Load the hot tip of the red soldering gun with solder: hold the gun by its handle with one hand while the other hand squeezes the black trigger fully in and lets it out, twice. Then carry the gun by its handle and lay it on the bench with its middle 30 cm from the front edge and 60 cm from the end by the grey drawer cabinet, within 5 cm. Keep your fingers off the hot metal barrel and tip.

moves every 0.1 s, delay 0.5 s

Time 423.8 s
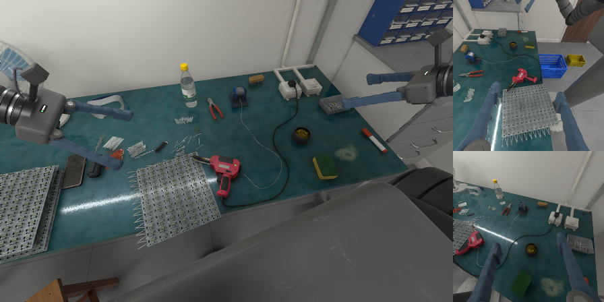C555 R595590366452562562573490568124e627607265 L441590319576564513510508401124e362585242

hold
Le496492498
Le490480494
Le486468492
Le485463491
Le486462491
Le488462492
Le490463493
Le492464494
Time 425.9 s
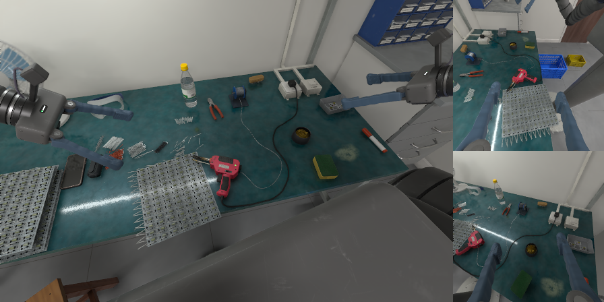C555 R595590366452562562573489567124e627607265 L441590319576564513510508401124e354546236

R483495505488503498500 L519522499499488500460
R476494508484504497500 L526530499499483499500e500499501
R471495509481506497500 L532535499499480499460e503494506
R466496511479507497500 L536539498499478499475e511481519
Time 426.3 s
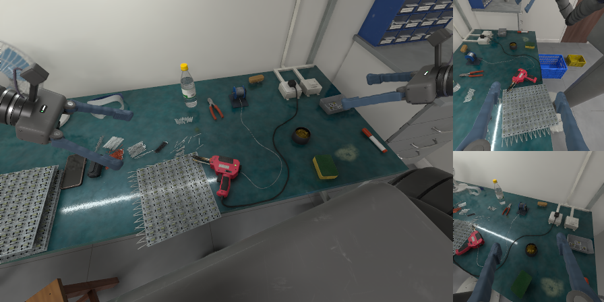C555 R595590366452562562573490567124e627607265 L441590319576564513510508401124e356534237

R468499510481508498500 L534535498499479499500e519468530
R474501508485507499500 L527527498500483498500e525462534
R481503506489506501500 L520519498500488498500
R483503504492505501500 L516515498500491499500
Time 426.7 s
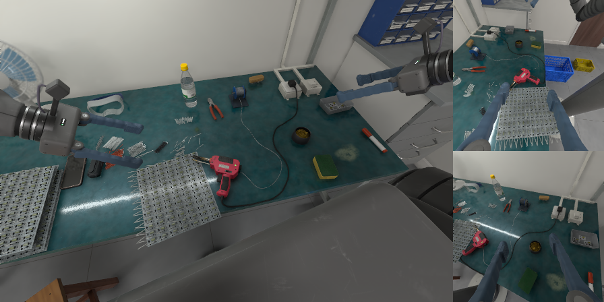C555 R589588368456571554575497566094e631600271 L447597319573564523524507403084e356532237

R484503505493505501500 L514514500500491499500e524480530
R481504505492506501500 L516518500500489500500e519495530
R473509507489509503500 L521527500499484500500e521510541
R464516508486513505500 L529537498498480500500
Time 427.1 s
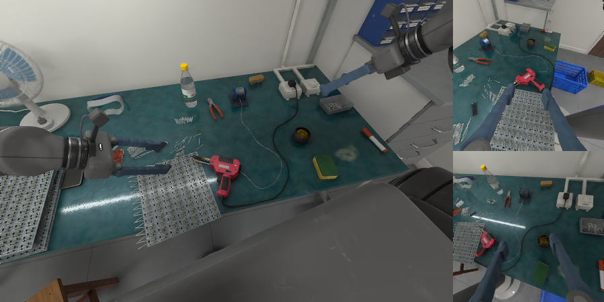C555 R579588371462583541581508558094e636585284 L458609319568563538545506411062e361524245

R460524507485516507500 L534542497498477500500
R459528505487517509500 L536542497499476499500e535557562
R460532502489518512500 L537542497499476499500e526584551
R461535500490518514500 L537542496499476499500e523606539
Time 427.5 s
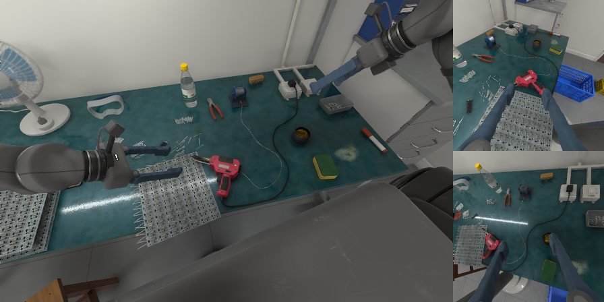C555 R572589373463586535584515552094e636579290 L464614319564562546555505417062e369516256

R463538497492518515500 L536542496499476499500e531610531
R466540493493517516500 L536540495499476499500
R470541489494517516500 L534537495500478498500
R474541485494517516500e481565471 L531533496500480499500
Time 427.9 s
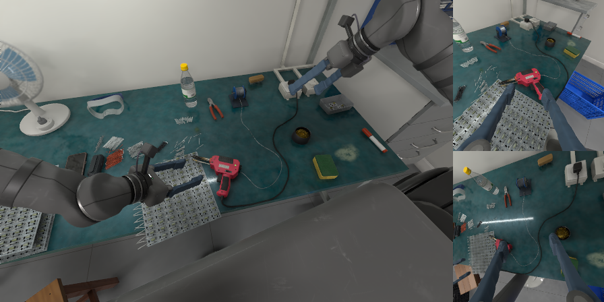C555 R560597375463589527591528532094e635570298 L475628318550563559575503434062e380526275

R478538484495516516500 L525526496500483499500
R482534483496514514500 L519519497500487499500
R487528485497511512500 L512511498
R490521487498508508500
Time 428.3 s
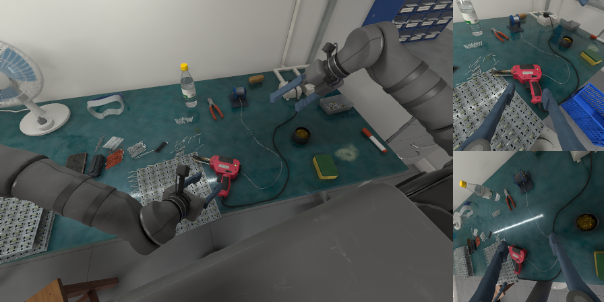C555 R547610373454584527588546509094e632581299 L488642316533564569590501456062e391561288

R495512492499505505500
hold
hold
hold
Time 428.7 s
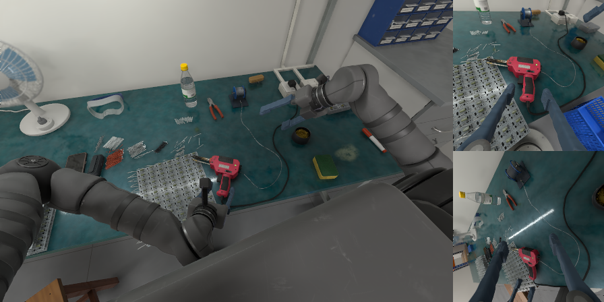C555 R540623368444577532579561490094e625602288 L496651315520564574597500474062e405585290

L501511506
L502521512
L504529517
L504529517
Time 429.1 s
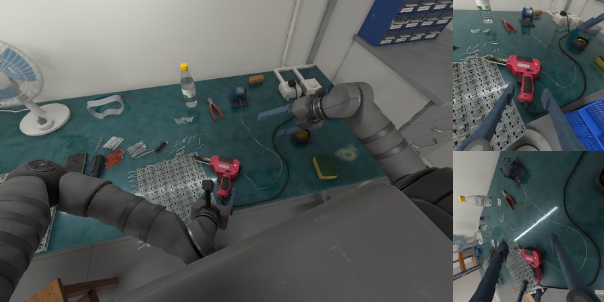C555 R538627365442574534574565484094e622610280 L497652315519564575597500475062e407588289

L504523513500500500500
L502516509
L501508504
L500503502
Le503498502
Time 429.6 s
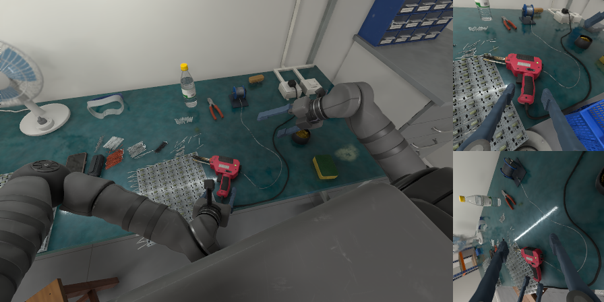C555 R538627365442574534574565485094e622609280 L497657318519564575597500475062e408589289

L500500500500500500460
L500500500500500500460
L500500500500500500460
hold
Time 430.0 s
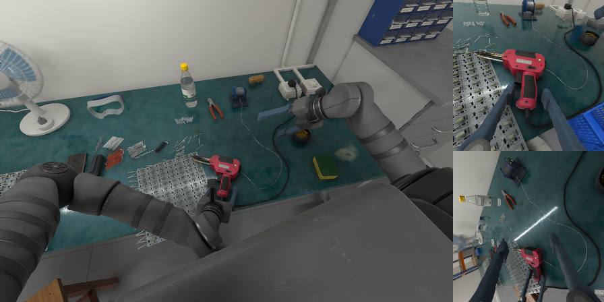C555 R538627365442574534574565485094e622609280 L498664322519564575597500475062e410590290

hold
L500500500500500500460
L500500500500500500490
L500500500500500500490
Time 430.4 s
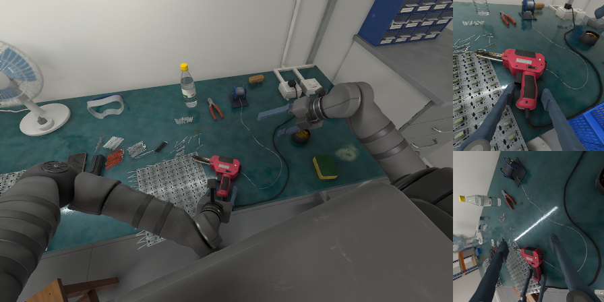C555 R538627365442574534574565485094e622609280 L498664322519564575597500475062e411590290

L500500500500500500490
hold
hold
hold
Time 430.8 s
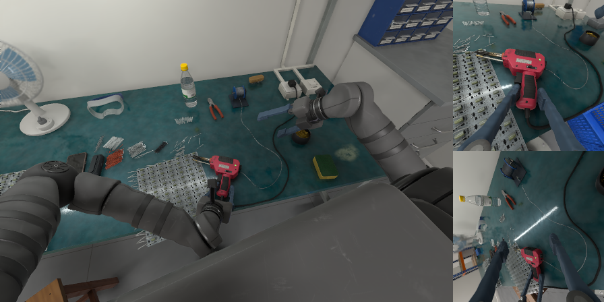C555 R538627365442574534574565485094e622609280 L498664322519564575597500475037e411590290

hold
L500491500
R499500500 L500481501500500501500
R497501499498501501500 L502469507501502504500e501478510
R494502499497502502500 L504463514502505508500
R491504499495504504500 L506465522503508513500
R489505499493505505500 L507472528503511516500
R486506499492506506500 L507480532504512518500
R484507499490507506500 L508486533504513519500
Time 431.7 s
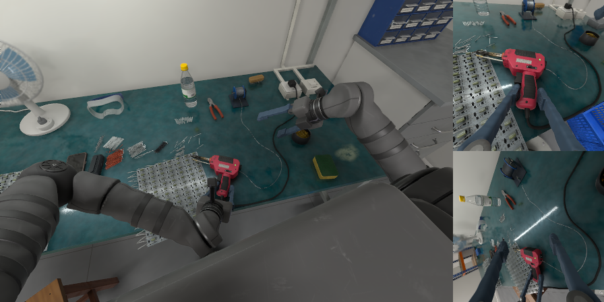C555 R538627365442574534574565485094e622609280 L498662322519564574597500475037e410589290

R483507498490507507500 L508490533505513519500
R482508498489508507500 L508492533504513519500
R482507498490508507500 L508492533504513519500
R482508498489508507500 L508491533504513519500e521478507
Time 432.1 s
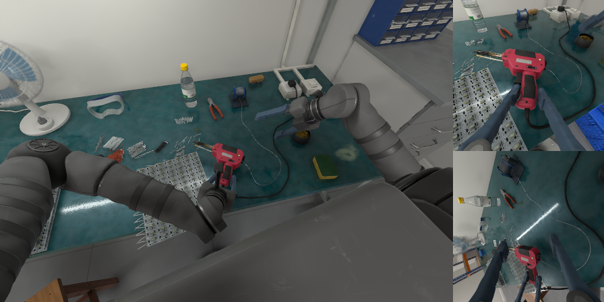C555 R535628365440573532571567479094e620611281 L500651328516565574594513468037e413577296

R483507498490508507500 L508492532504513519500e516489504
R483508498490507507500 L508492532504512518500e511499502
R484506498491507507500 L508492530504512517500e508504501
R485505499492506506500 L507493527504511516500e507506500
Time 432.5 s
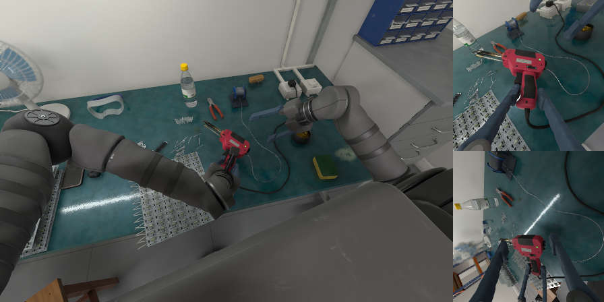C555 R531630365438573529565569467094e616615283 L502647338514566574584532456037e421564301

R488505499493505505500 L505494523503509513500e505507500
R491504499494504503500 L504495518503507510500e504506500
R495502500 L502497511502504506500e502504500
hold
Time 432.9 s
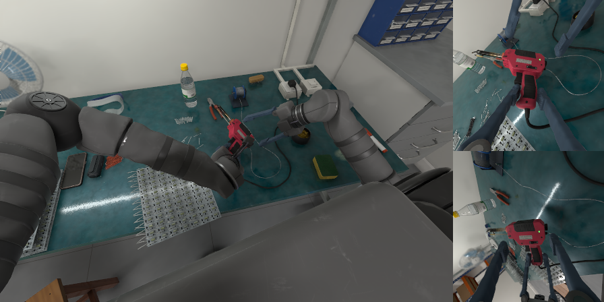C555 R524633364434571526554568451094e610620283 L505644351510566575564553445037e428558303

R499500500
hold
R500500500500500501500
hold
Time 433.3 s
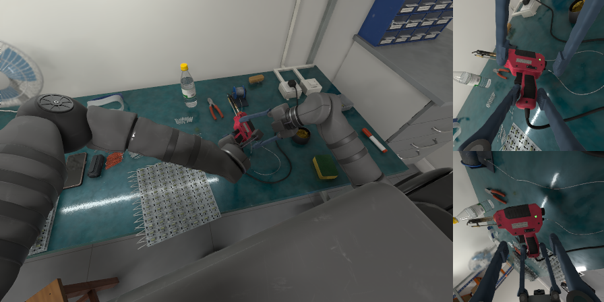C555 R519635363431569524546567441094e606623283 L507642359507565576547565440037e430560303

hold
R492508503
R484517506
R476524508
R475526509
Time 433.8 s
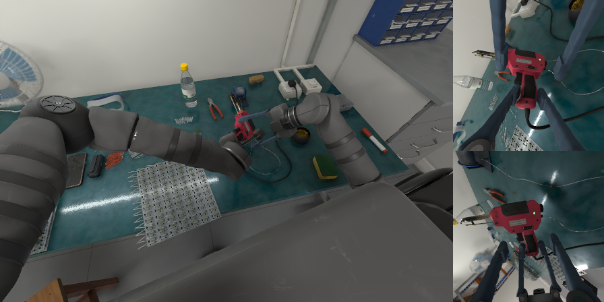C555 R519635363431569524545566440094e605624284 L508642361507565576545566440037e430560303

R478521507
R484516505
R491509503
hold
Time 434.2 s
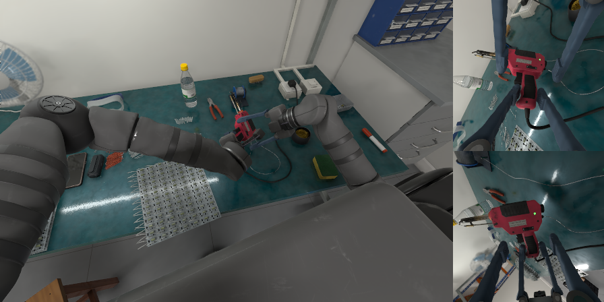C555 R517637364431568524545566440094e603625284 L507642361507565576545566440037e430560304

hold
R500500500500500500460
R500500500500500500460
R500500500500500500460
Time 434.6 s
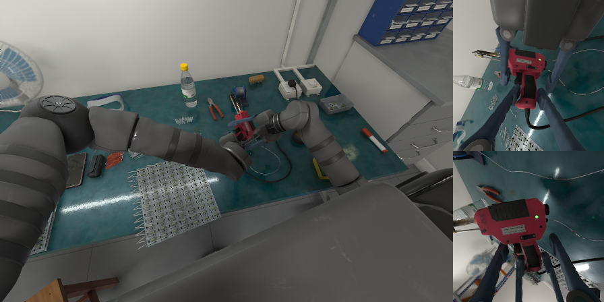C555 R509645367431568523545566440094e597628285 L508642360507565576545566440037e430560303

R500500500500500500460
R500500500500500500460
R501501499500500500460
R501501499500500500460
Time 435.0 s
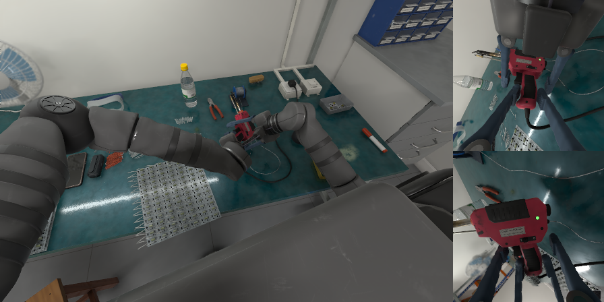C555 R508646367431568524545566440094e596628286 L508642360507565576545566440037e430560303

R501501499500500500460
R500501499499500500460
R500500499499500500490
R500500499499500500490
